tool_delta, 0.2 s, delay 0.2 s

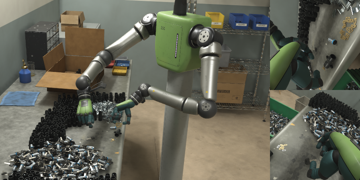R -175 799 1548, 24 97 -6, -1 -6 -100, 22, tips 16 21 106, 16 73 108, 6 44 74, -10 40 66, -21 39 59. L -47 808 1591, -13 77 -62, 98 0 -19, 19, tips 17 -23 106, 17 -71 108, 6 -44 74, -10 -40 66, -21 -39 60. Camera 865, 2 36 93, 100 -4 0

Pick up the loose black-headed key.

R500501506505483471497t501501500i500496500m500500501r500501499l500500499 L500500500500500500501t500500500i500500500m500500500r500500500l500500500
